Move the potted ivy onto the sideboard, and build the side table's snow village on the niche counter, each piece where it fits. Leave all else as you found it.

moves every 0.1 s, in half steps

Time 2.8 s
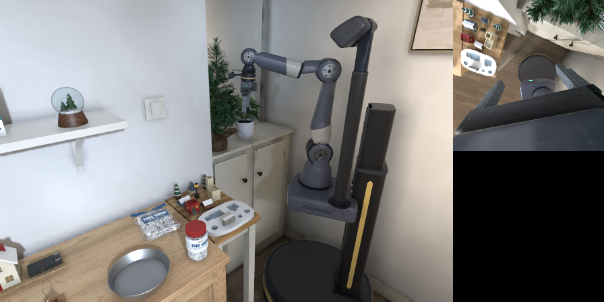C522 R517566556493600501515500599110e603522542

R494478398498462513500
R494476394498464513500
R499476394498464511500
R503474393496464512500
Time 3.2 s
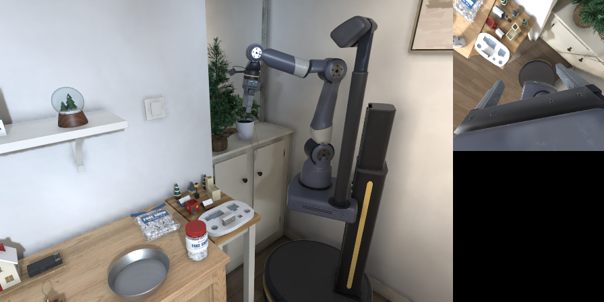C522 R516562536485599498491500600110e608522542

R505472394496462512500
R505474401495464510500
R505476401495462510500
R505478405495464510500
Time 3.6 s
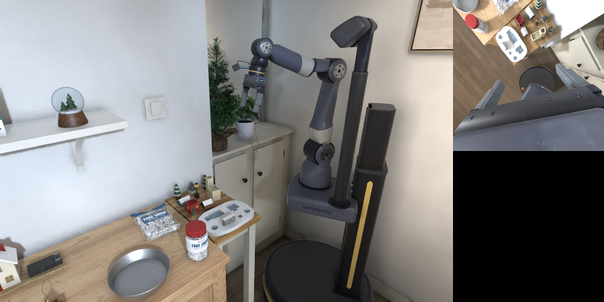C522 R517556511478597490461501592110e608522543

R505478405495464510500
R505480411495468510500
R503486431496478506500
R504488452497488503500
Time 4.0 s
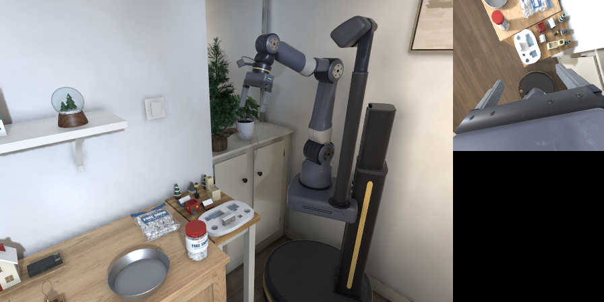C522 R518552493475595483443500582110e604522542

R502494476
R502498493498498501500
hold
hold
hold
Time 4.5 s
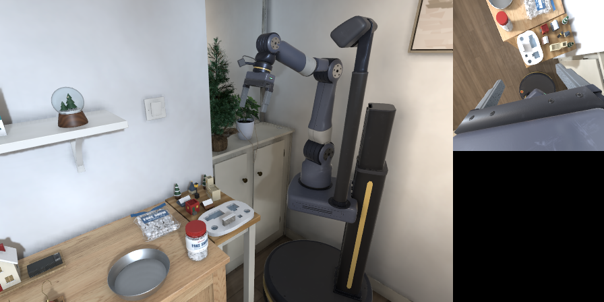C522 R518552491475595482442500582110e603522542

hold
R501498504
hold
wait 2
R492506526501506502460
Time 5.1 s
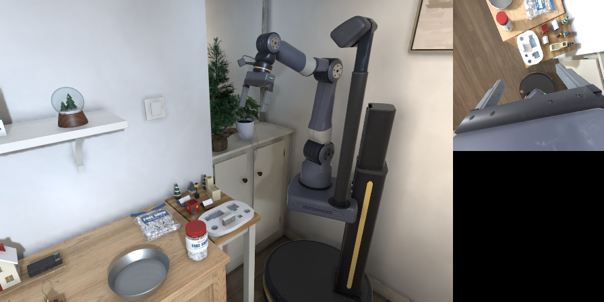C522 R518552491475595482442500582110e603522542

R482514551499512504460
R470518570496520508460
R461520582495530510460
R457522589496534512460
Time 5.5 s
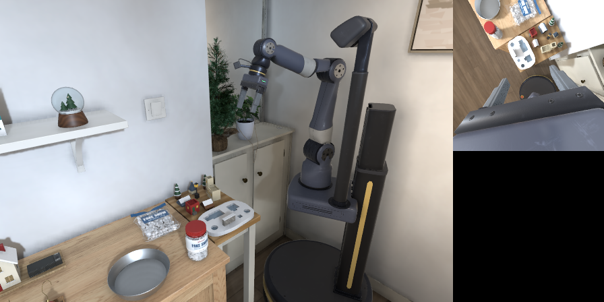C522 R512556505468593484455500589082e608522544

R460524590498534513460
R462528596499534515460
R467530599501534515460
R479528603500534513460
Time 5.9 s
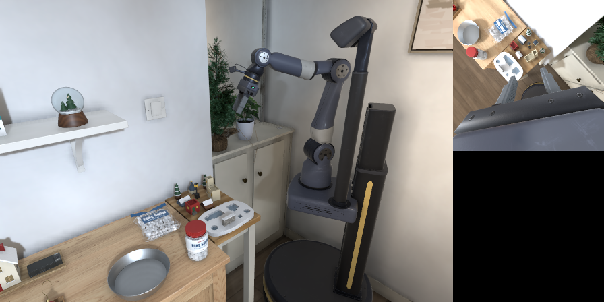C522 R505561522457590491475498597051e613523543

R492530604500536513460
R507530606500536511463
R518528604500536511500
R530528602499536509500
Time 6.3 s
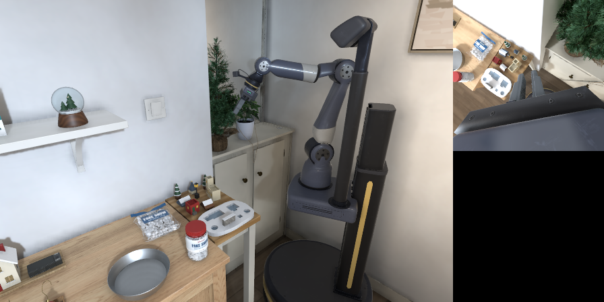C522 R504567545449586502501498600015e620524541

R536528597501536508500
R538528590500534506500
R534528579500528506500
R524524562499520504500
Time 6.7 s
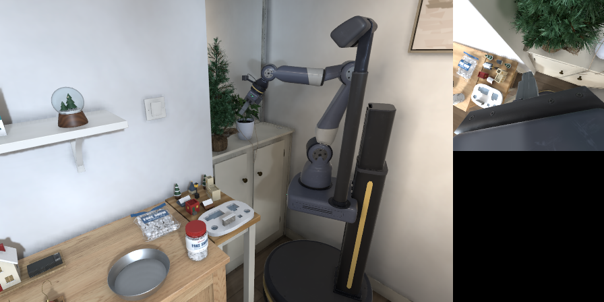C522 R512574567446583516528500596000e626525536

R513518544501514502500
R504508524
R501502508
hold
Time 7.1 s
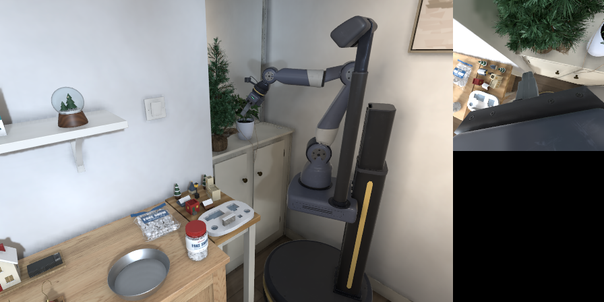C522 R514577573446582520534500594000e626525535

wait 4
R500500500
hold
hold
R486504520
R472508542
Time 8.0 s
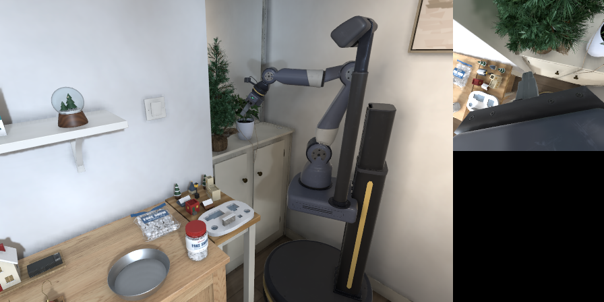C522 R513577574446582520534500594000e625525535

R467512552
R471510550
R480506545
R491502539
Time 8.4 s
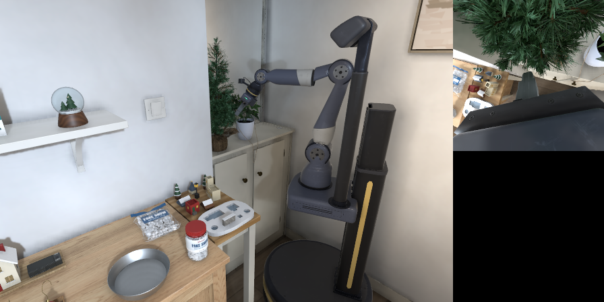C522 R507579584446582519534500594000e615523537

R497498535
R501500534
R507500532
R511500530
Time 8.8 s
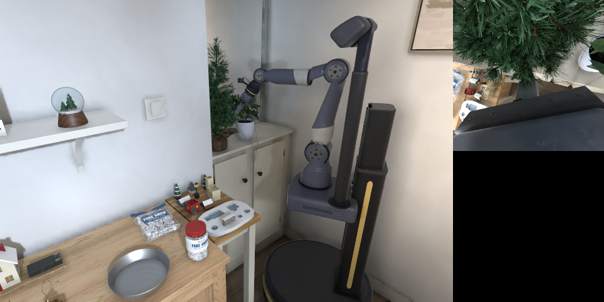C522 R507579592446582519534500594000e611523537

R511500530
R511500532
R508500529
R507498527
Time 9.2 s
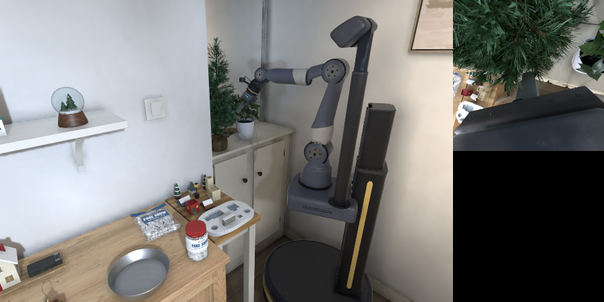C522 R509579598446582519534500594000e610523538

R506498517
hold
hold
R500500500
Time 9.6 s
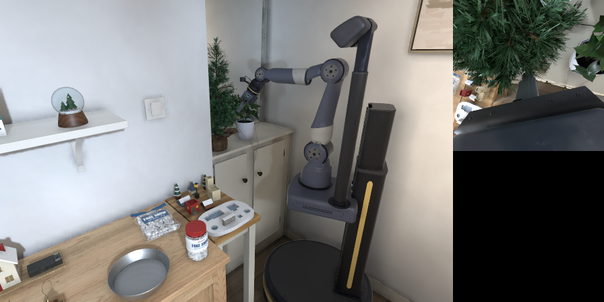C522 R510579600446582519534500594000e609523538

R502498499501500502500
R514492486503504508500
R524484472505508513500
R513478459507510514500
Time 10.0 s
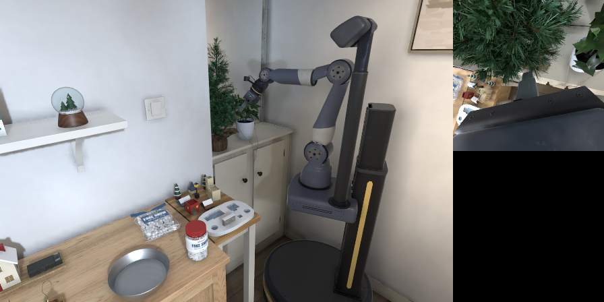C522 R513577596442578524538500593000e614523534

R495478455506512511500
R483482457503512509500
R480484460503512509500
R473488471503512509500
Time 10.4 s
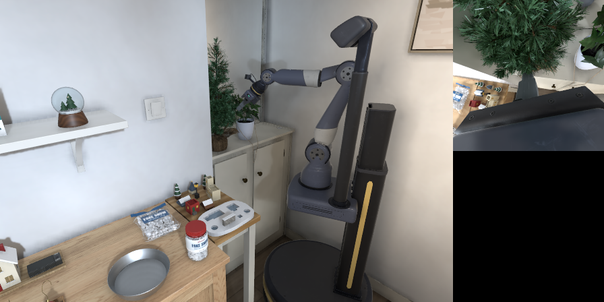C522 R509573587439572532546499589000e622525533

R468496486502510506500
R458506506501506504500
R457510522501504502500
R462512526
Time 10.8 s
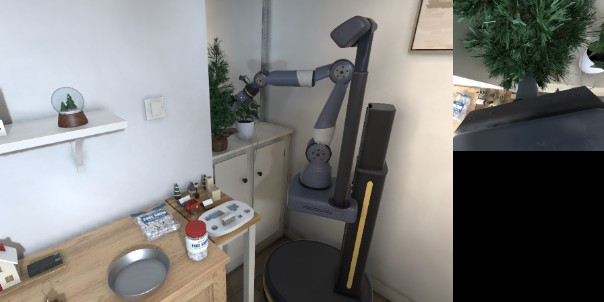C522 R500574589439571536551500586000e616523537

R475510526
R490506520500496500500
R501500515500494500500
R507500513500494500500
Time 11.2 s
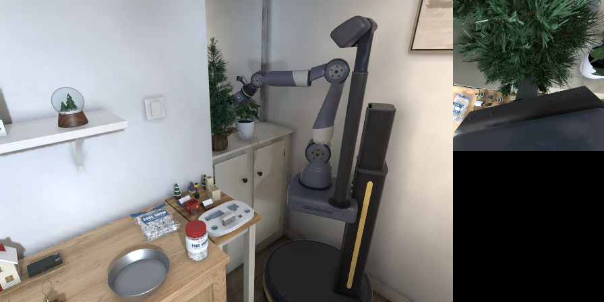C522 R498575592438571534548500588000e612523539

R507500513500494500500
R507500514500494500500
R507500513500494500500
R507502513500494500500
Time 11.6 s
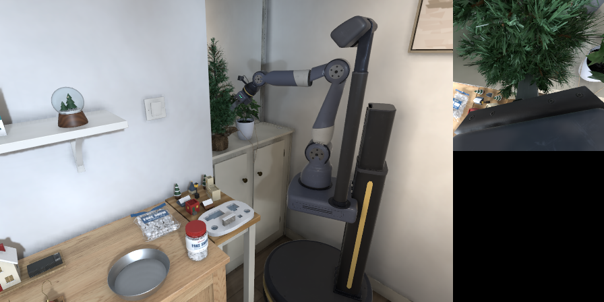C522 R500575594436571531544500590000e612523538

R505502513500496500500
R505502513500496500500
R502502512500494500500
R503502514500494500500
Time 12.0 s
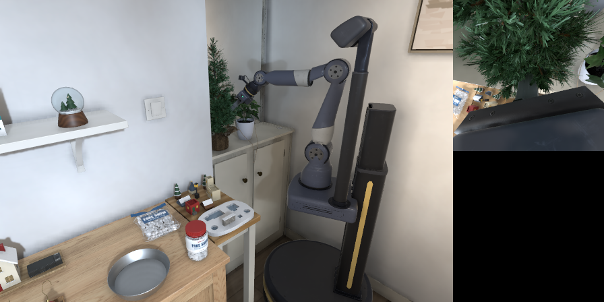C522 R501575597435570528540500592000e612523537

R503502514500494500500
R503502514499494498500
R502502512499496498500
R502504512500496500500
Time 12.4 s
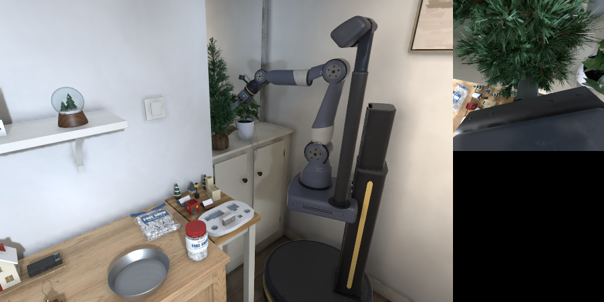C522 R501575599434571525536500593000e610523537

R504504511500496500500
R503502508502496499500
hold
R499502503500500500500
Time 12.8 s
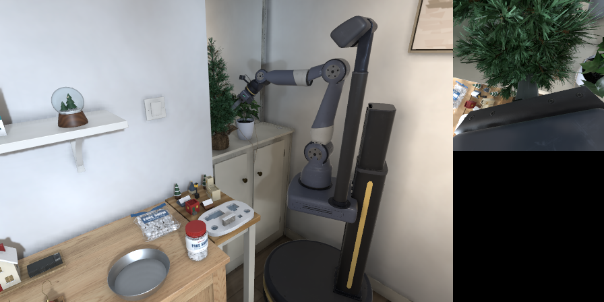C522 R502575600433570524534500594000e610523537

hold
R501502502
hold
R509502501
R516502503
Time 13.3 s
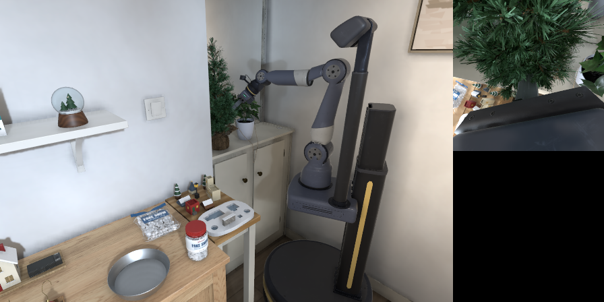C522 R503575600433570524534500594000e610523537

R520500503
R520500503
R522500503
R523498500499502498500
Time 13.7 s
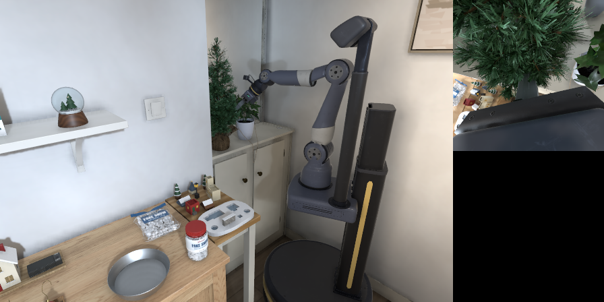C522 R507575601433570524534500594000e613523535

R532498499499504496500
R539498501499506496500
R547500500497512492500
R551504501497518491500
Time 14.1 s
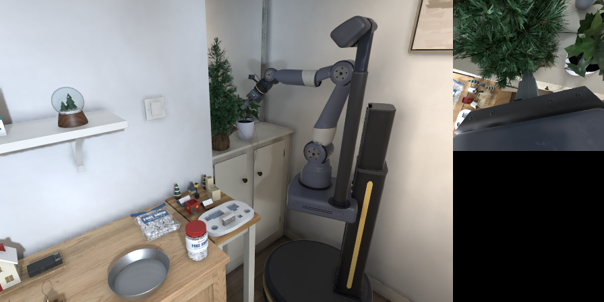C522 R517575600438574527541500591000e617524531

R547504500495518491500
R536504500495514493500
R518502502499508496500
hold
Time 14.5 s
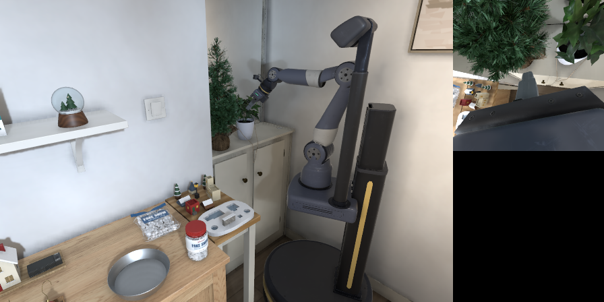C522 R523576601444576531548500588000e621525528

R501500502
hold
R501504502500500500540
R503524508502500499540
R505548513504498501540
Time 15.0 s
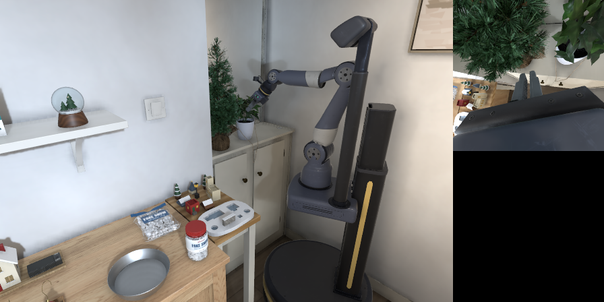C522 R523579602444576532548499588013e620525528

R508572512511496500540
R512586504517496500540
R518596498520496502540
R524594496520498503540
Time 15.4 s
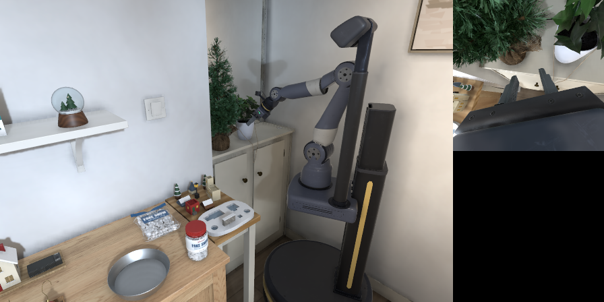C522 R526599602442571539545489588049e620525528

R532590506517508507540
R536580517512518511540
R535566526506524517540
R533552533503528520539
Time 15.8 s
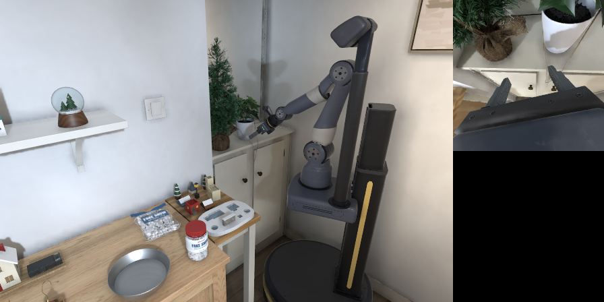C522 R533615606442562553559487580085e616524531

R530538543501528521500
R524528549504526522500
R513520561504524522500
R502512571505520520500
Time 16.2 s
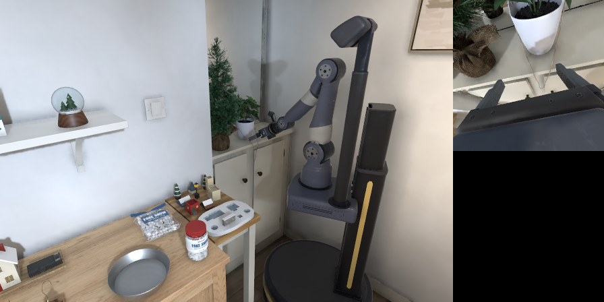C522 R537620617443551564574496567110e606522540

R493508581508516516500
R486510581509514514500
R485510565508510510500
R489510540
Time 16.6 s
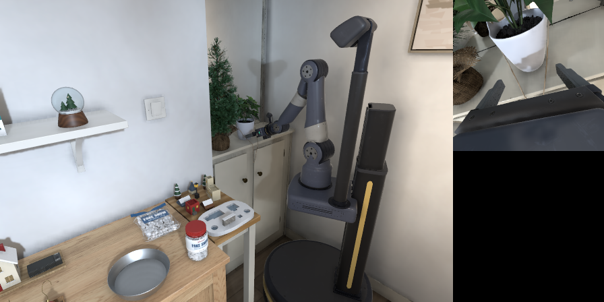C522 R534623632445543572579500561110e593524555

R494506519503502501500
R498502505
R500500500
hold
R499500503
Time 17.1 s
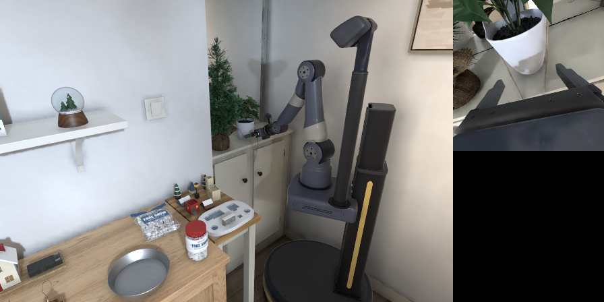C522 R534624634445542572580500560110e591525558

R487500517
R474498535
R465500546
R462502549
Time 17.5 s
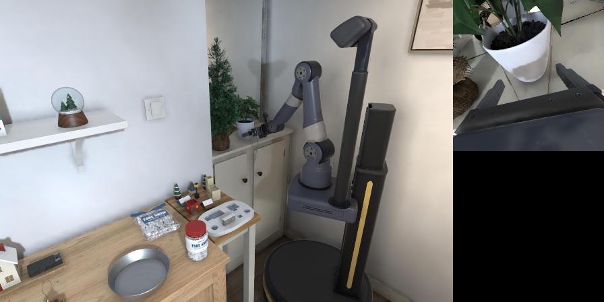C522 R529624640445542572580500560110e587526563

R467504544
R472504535
R480502526
R483500523
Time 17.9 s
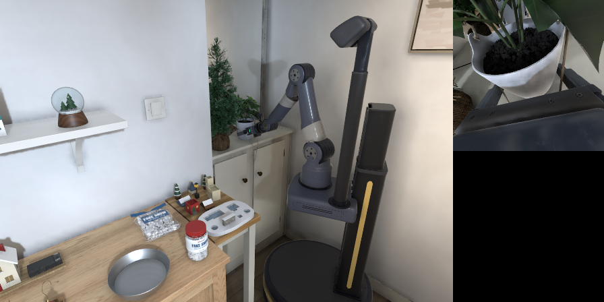C522 R522625648445542572580500560110e583529569

R490500514
hold
hold
R502500499498500501460
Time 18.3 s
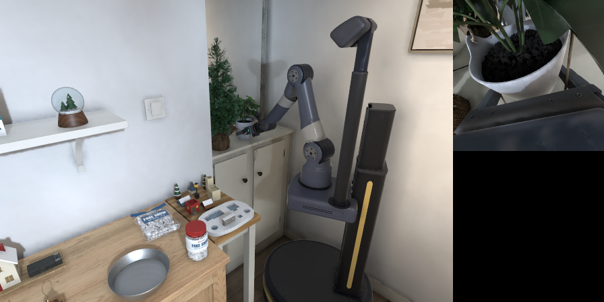C522 R521625650445542572580500560110e582529570

R502500499498500501460
R500498500500500500460
R500498500500500500490
R503488497500500500490
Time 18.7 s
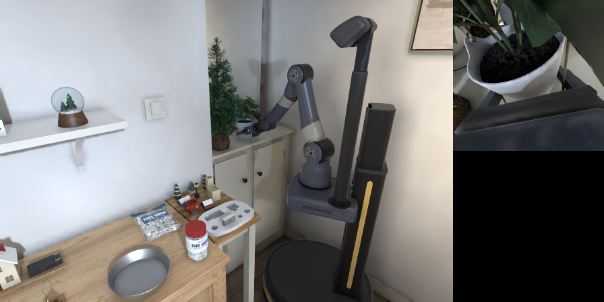C522 R521625650445543572580500560103e582529570

R506468494502500499490
R515448482
R526434465501500502500
R535422454
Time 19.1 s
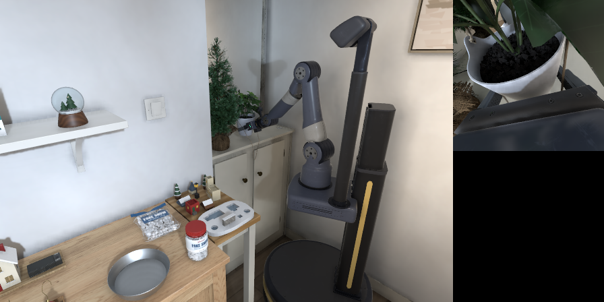C522 R524615646445542572580500560103e590525560

R537418453
R537412453
R537410453
R533414456
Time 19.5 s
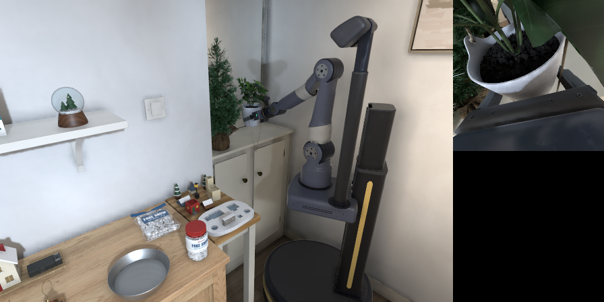C522 R532597636445542572580500560103e606522539

R531418462
R525432470
R518450479
R511470488
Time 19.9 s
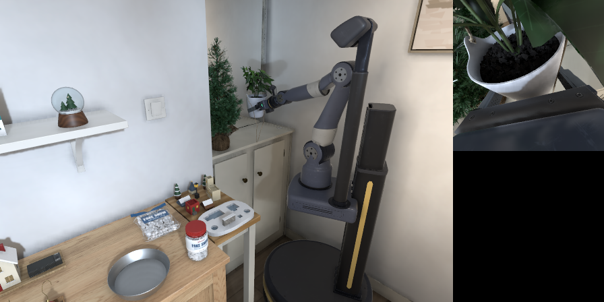C522 R537582629445542572580500560103e617525524

hold
hold
hold
hold
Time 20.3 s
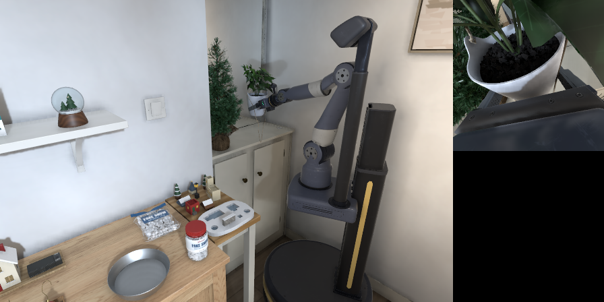C522 R538581628445542572580500560103e618525523

hold
hold
B496504500
B488512499
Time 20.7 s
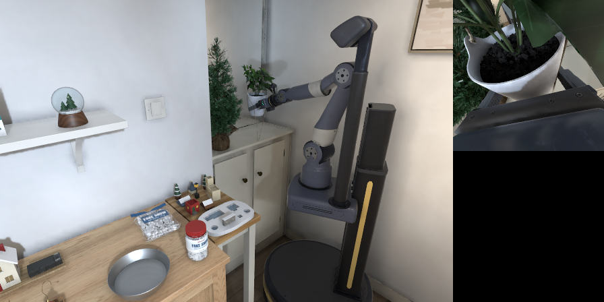C522 R538581628445542572580500560103e618525523

B480520498
B473527497
B467533496
B461540495
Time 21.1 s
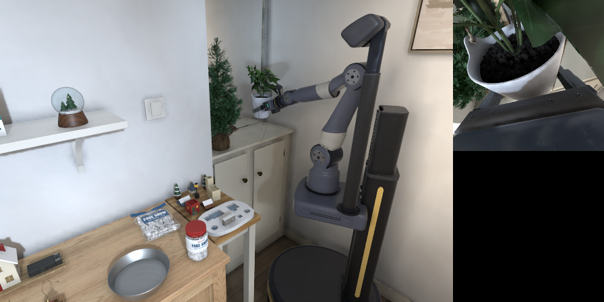C522 R544581614446542573580500560103e624525508

B457543495
B454546495
B454546495
B454547494
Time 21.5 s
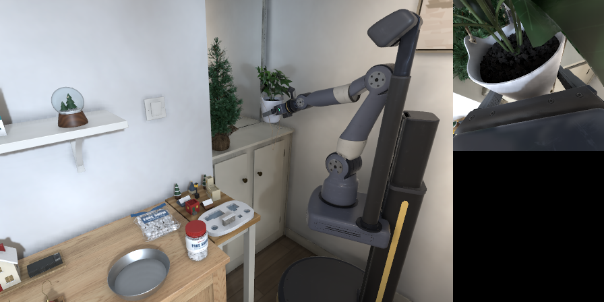C522 R554581592447542573581500559103e633525482

B457544495
B460540495
B465536496
B471529497
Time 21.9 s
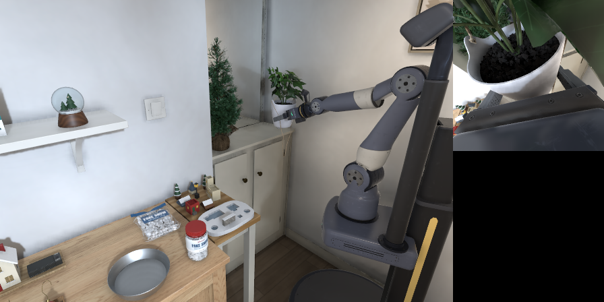C522 R565581566448542574582500557103e641525458

B478522497
B486514498
B493507500
B501505505
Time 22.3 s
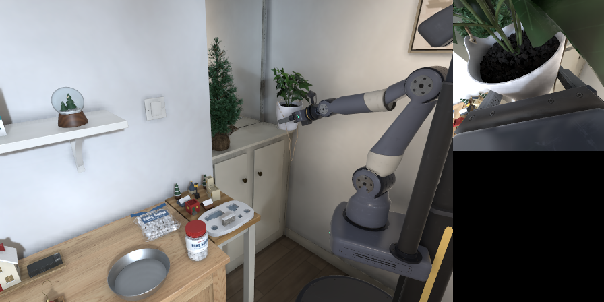C522 R568581557448542575582500557103e644525449

B508511513
B513521524
R497498497 B517530534
B521537543
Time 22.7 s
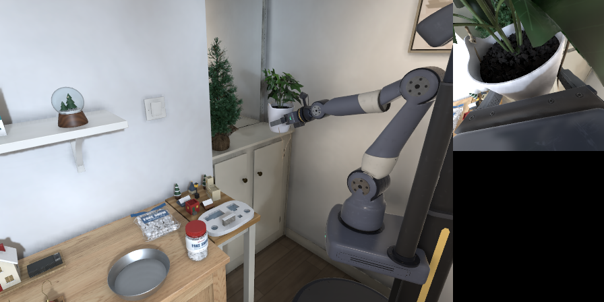C522 R554581547443542571578500562103e637525444

B525544552
B528550559
B530554563
B531557566
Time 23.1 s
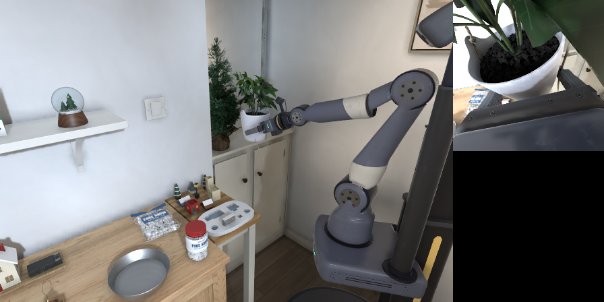C522 R521581516432542560566500575103e620525429

B532558568
B532559568
B531557566
B530556565
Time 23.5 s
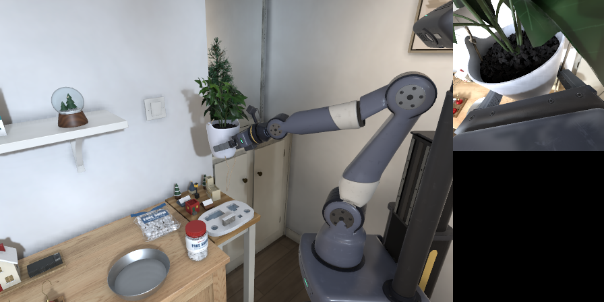C522 R489581472421542545550500587103e604525407

B528550559
B525544552
B521537543
B518530535
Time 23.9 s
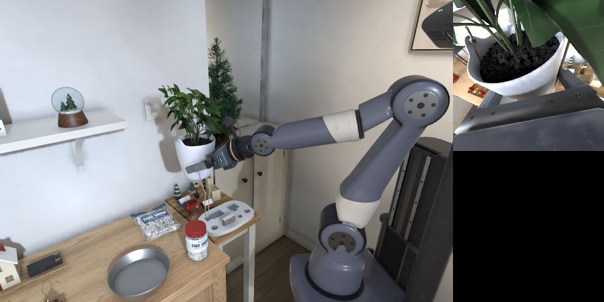C522 R471581434415542532535500594103e595525388

B513521525
B507512515
hold
hold
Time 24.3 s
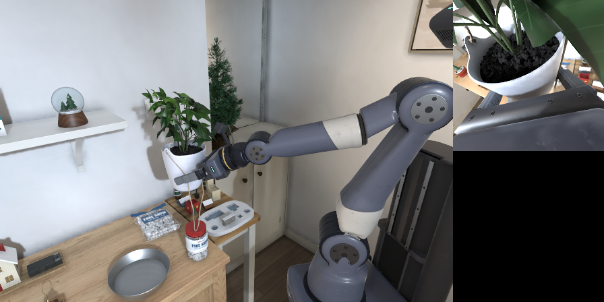C522 R466581421414542528530500595103e593525382

hold
hold
hold
hold
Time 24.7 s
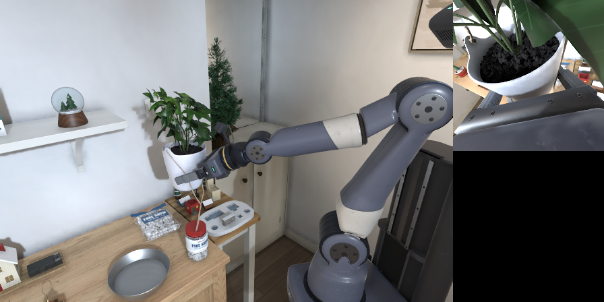C522 R467581422414542528530500595103e593525382

hold
hold
hold
hold
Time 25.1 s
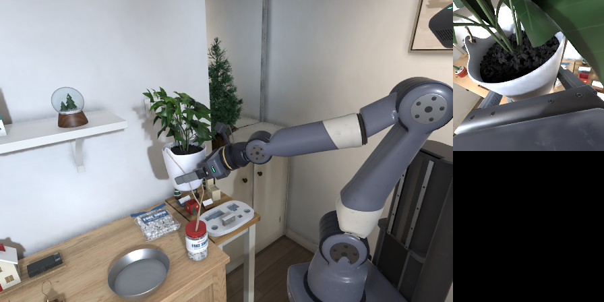C522 R467581422414542528530500595103e593525382

hold
hold
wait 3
R497502499
R495504498500502500500
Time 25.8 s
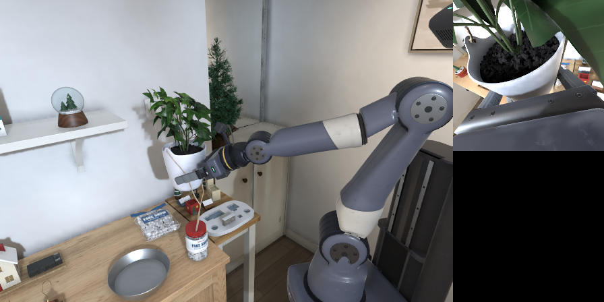C522 R466581422414542528530500595103e593525382

R494504496499504498500
R491504493
R488504491500504500500
R486502490501504502500
